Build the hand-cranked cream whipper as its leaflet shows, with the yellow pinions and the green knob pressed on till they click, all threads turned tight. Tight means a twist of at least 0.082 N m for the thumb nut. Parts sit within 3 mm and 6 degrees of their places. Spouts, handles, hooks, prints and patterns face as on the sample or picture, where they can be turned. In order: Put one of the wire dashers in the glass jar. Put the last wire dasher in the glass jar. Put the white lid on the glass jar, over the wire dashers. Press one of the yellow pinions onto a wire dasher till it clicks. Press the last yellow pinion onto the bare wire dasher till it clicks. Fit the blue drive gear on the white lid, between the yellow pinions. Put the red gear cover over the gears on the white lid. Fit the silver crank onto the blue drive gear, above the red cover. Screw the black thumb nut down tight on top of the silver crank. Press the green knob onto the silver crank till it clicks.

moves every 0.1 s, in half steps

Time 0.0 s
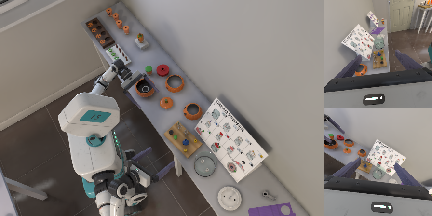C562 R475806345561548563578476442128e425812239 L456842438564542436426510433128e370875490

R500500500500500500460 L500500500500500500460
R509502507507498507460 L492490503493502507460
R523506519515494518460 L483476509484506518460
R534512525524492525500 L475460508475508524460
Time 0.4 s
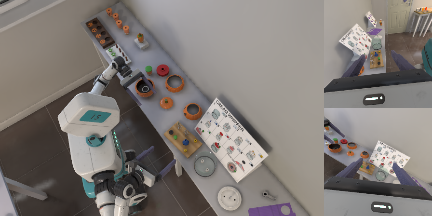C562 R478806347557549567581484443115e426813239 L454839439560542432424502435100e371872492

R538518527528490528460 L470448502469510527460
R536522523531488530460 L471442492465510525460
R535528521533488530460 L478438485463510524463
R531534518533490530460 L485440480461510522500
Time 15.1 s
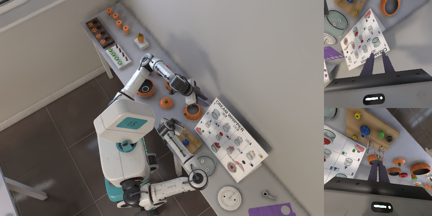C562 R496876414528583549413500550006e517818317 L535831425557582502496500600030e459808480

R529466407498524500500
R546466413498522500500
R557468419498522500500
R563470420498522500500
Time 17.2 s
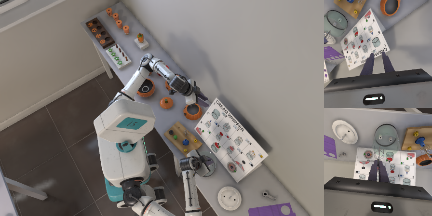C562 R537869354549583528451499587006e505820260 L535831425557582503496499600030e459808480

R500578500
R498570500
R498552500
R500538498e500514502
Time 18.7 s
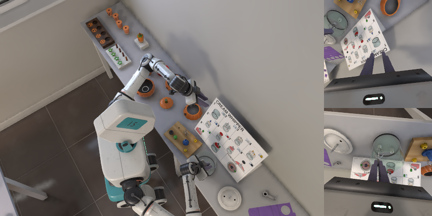C562 R537890354549583528451499587008e506830260 L535831425557582503496499600030e459808480

hold
hold
hold
hold
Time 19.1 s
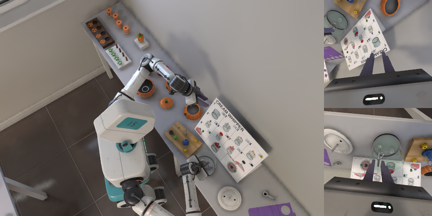C562 R537890354549583528451499587022e506830260 L535831425557582503496499600030e459808480

R500480500 L489518494500504500500
R500458500500500500512 L478540487498510500500
R503446495 L465562481498518502500
R512448484500498500500 L456578476501522504500
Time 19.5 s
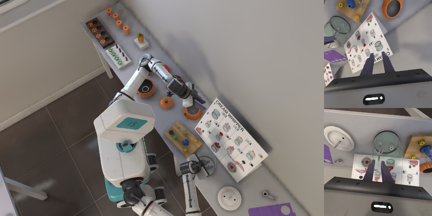C562 R537883353549583528451499587033e505827259 L530839422557582498504500600030e456813483

R529470462500494500500 L451588471501524506500
R544494439498488502500 L449590469501526506500
R554510424498486502500 L449590469501526504500e471538522
R557520417500486500500 L449588471501524504500e471532520
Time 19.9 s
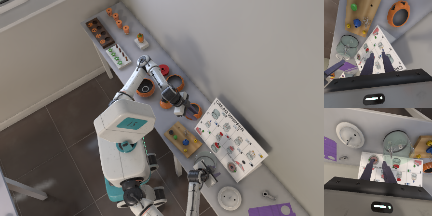C562 R546880341546583531445499583034e496827248 L520859416553584488523499597030e451822488

R555528417500486500500 L449586471501524506500
R555530419498484500500 L452582473501524506500
R555532419498484500500 L463566481501518506500
R552530424498486500500e475504481 L476544487501512506500
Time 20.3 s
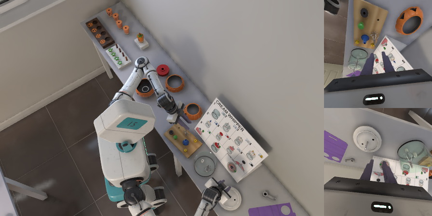C562 R558886323541584536436499577034e485830239 L509876410547586481538500592030e446830491

R540524440498490500500e486500490 L489522492
R529516460498494498500e493500495
R514508482500496498500
R503502495 L500498502
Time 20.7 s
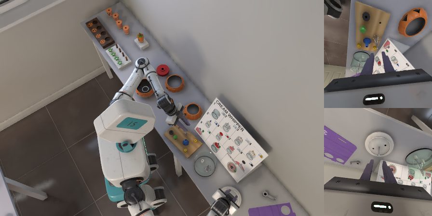C562 R565890314539584538431499573034e483830238 L508879409545587480541500591030e446830491

hold
R500500500
L500502500
L502516500
L502532498
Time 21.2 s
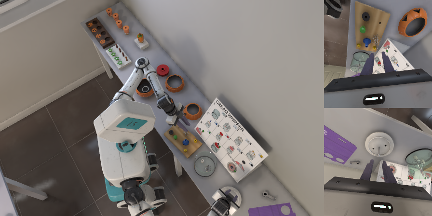C562 R565890314539584538431499573034e483830238 L508880409545587480540500591030e446831491

L500540498
L500540500
L500536502
L500530500
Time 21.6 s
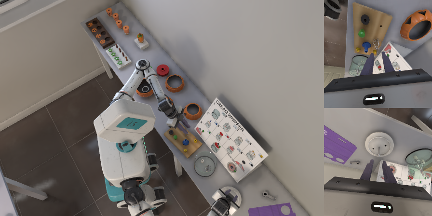C562 R565890314539584538431500573034e483830238 L508889409545587480541500591030e446835491

L500518500
hold
hold
L500500500500502500470
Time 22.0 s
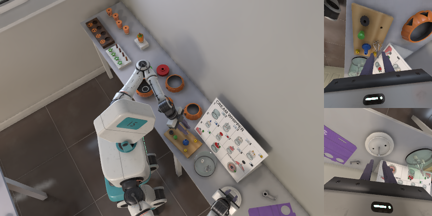C562 R565890314539584538431500573034e483830238 L508891409545587480540500591030e446837491

hold
hold
hold
hold
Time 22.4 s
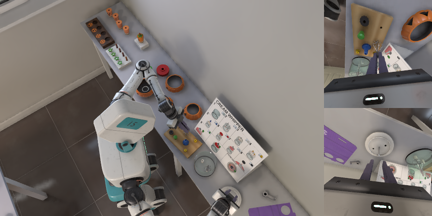C562 R565890314539584538431500573034e483830238 L508891409545587479541500591006e445837491

hold
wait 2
R502516498 L500478500
R502532498 L502456498
R500540498 L507444491
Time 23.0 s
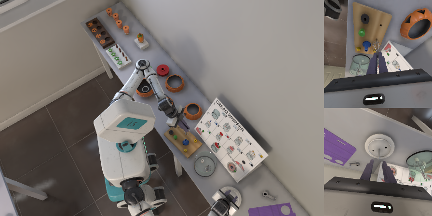C562 R565894314539584538431500573034e483831238 L509885409545587479541500591006e446835491

R500540498 L515440480
R500538500e500508500 L530442455502498500500e566466464
R500530500500500500466e505504503 L543448433e585464447
R500518500 L545452421500498500500
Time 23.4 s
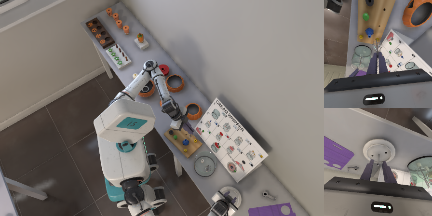C562 R565902313539584538431499573034e483833238 L516873398545587481540500591006e459827483

L540452415
L540454413
L540460413500498498500
L542474413
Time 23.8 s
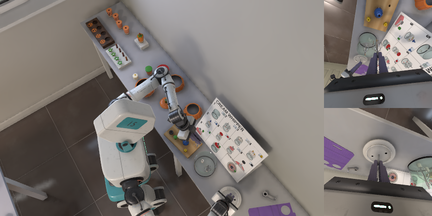C562 R565902314539584538431500573007e484833238 L525863379545587481539500592006e476821466

R500500500 L540486415e545480421
L531502435
L522510456
L511508480
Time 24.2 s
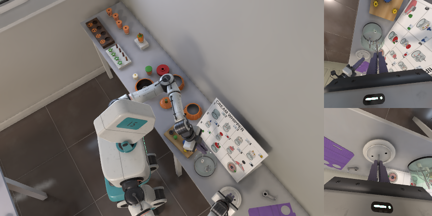C562 R565902314539584538431500573007e484833238 L531864366545587481539500592006e484819451

L503504495
hold
hold
L500522500
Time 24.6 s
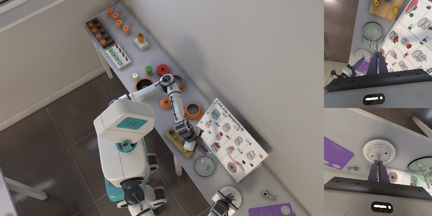C562 R565902314539584538431500573007e484833238 L531865366546587481539500592006e484819451

L502546500
L502568500
L500578500
L500568500
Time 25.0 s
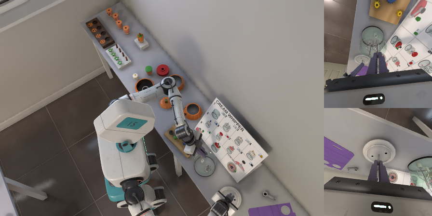C562 R565902313539584538431500573007e484833238 L531878366546587481539500592006e484827452

L500552500e500522502
L498538500
L498530500
L500524500
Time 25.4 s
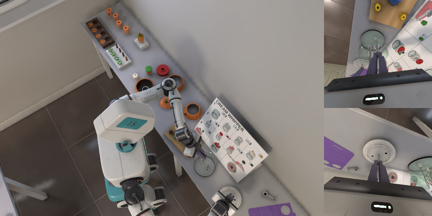C562 R565902313539584538431500573007e484833238 L531888366546587481539500592006e484831452

L500522500
L500514500
hold
hold
L500500500500500500516
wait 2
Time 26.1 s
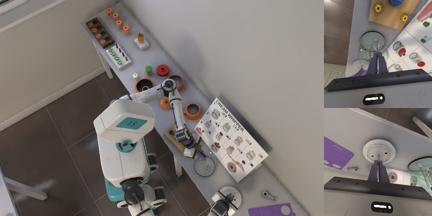C562 R565902314539584538431500573007e484833238 L531890366546587481539500592006e484833452

hold
hold
hold
hold
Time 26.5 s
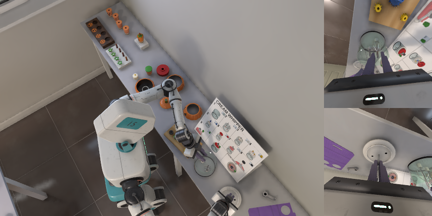C562 R565902314539584538431500573007e484833238 L531890366546587481539500592022e484833452

hold
hold
hold
hold
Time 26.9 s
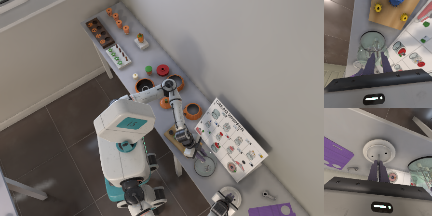C562 R565902314539584538431500573007e484833238 L531890366546587481539500592022e484833452

hold
hold
hold
R500480502500502500500 L502478500
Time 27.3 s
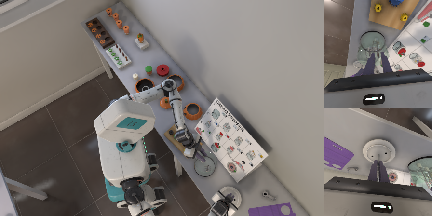C562 R565902314539584538431500573007e484833238 L531890366546587481539500592022e484833452

R497458505500504500500 L500454502
R487444520500514500500 L496448513500496500500
R475438538500524500500 L490456528500492500500
R469434549500532500500 L480476559500486498500e476480546
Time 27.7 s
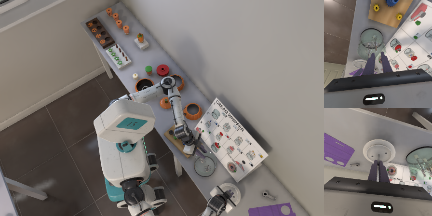C562 R562891318543584533439500580007e484830239 L530880368546587482537500593022e483828454

R467434553500534500500e531480522 L474496589497480496500
R466432555500534500500e543472532 L473506605497478496500
R464430558500534502500e553466545 L475508609499478496500
R458438563500536502500 L477512608500476498500
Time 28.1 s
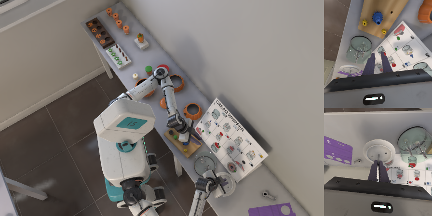C562 R554876330550584521462500592007e493825246 L524880390552585488522500598022e472827471

R453448569500536500500 L477512608500476498500
R450462576502536500500 L477512608501478496500
R449476578502534500500 L478512602501480496500
R447492578500534500500e558464621 L481510580501484496500
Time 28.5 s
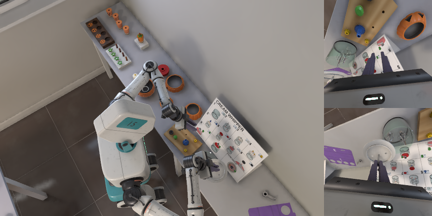C562 R545867344554584509485500599007e508817266 L520883411555583496507500600022e456830486

R450504576500532500500 L488506554501488496500
R462510560502524500500 L494504527
R473512538502514502500 L499502508
R486510516502506502500
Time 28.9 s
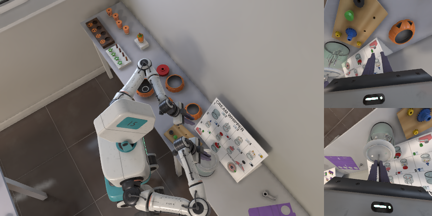C562 R535868359555583497506500600007e515814288 L518884421557582500500500600022e449831489

hold
hold
hold
R498512502
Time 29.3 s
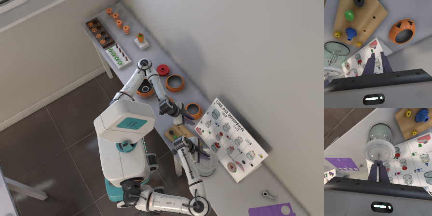C562 R534869359555584497507499600007e516814289 L518884421557582501500500600022e449831489

R498522502
R500524500
R500522500
R500522500
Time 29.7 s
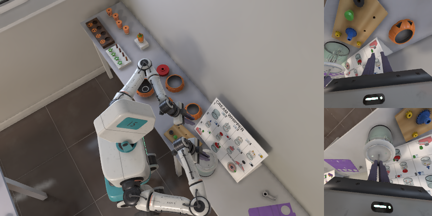C562 R534874360555584497507499600007e516817289 L518884421557582501500500600022e449831489

R500520500
R498520500
R498518500
R500510500
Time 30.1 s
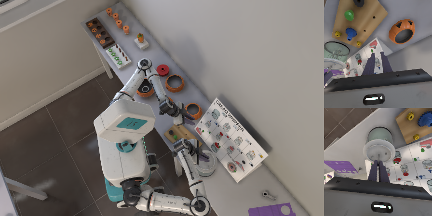C562 R534878360555584497507499600007e517819289 L518884421557582501500500600022e449831489

hold
hold
hold
R500500500500502500519
